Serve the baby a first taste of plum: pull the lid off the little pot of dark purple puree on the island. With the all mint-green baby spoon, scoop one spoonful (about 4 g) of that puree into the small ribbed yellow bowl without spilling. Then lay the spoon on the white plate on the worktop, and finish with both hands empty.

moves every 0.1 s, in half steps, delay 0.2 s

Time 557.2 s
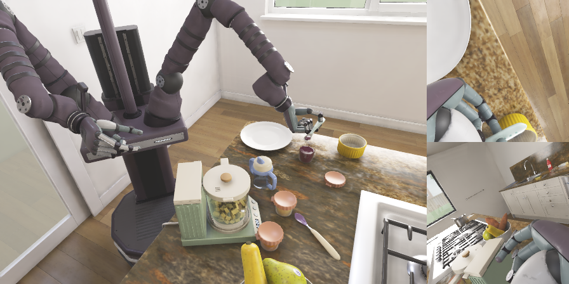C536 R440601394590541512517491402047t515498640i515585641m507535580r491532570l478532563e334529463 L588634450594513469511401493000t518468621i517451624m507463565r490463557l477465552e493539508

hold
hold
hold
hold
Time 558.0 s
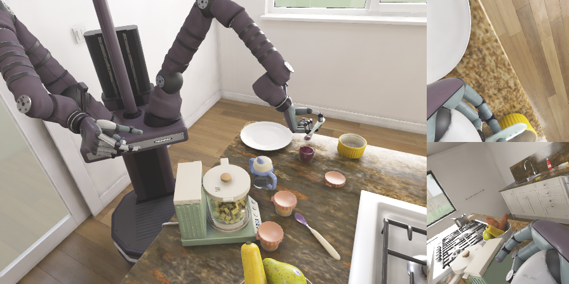C536 R440601394590541512517491402047t515498640i515585641m507535580r491532570l478532563e334529463 L588634450594513469511401493000t518468621i517451624m507463565r490463557l477465552e493539508

L497492499510500493500
L497486497521500487500
L495476493536498476500
L495468493546496470500
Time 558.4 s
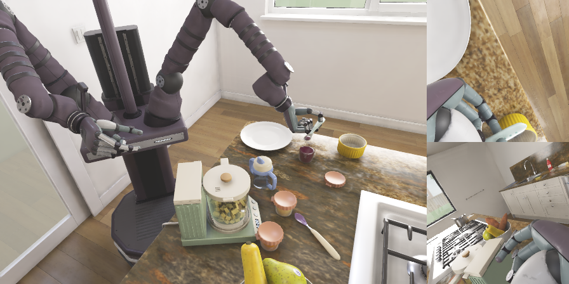C536 R440601394590541512517491402047t515498640i515585641m507535580r491532570l478532563e334529463 L588634450594513469511401492000t518468621i517451624m507463565r490463557l477465552e493539508

L494464492552496465500t501494498
L494462492555494461500t501492497i501508495
L489468489557494460500t501491497i502509495
L485474485557494460500t501490497i502510494
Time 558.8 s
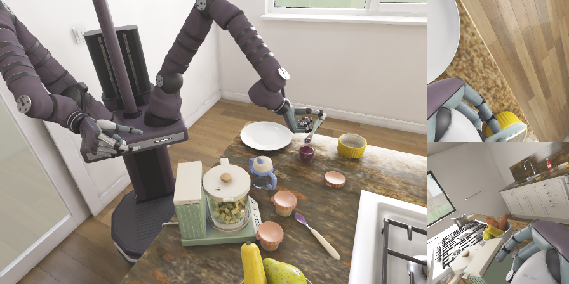C536 R440601394590541512517491402047t515498640i515585641m507535580r491532570l478532563e334529463 L588630449596507472500403474000t518468621i517451624m507463565r490463557l477465552e493539503

L480484478553494462500t501489496i502511493
L476496475549494466500t502488495i503512492
L476508475537496474500
L479518481524496481500
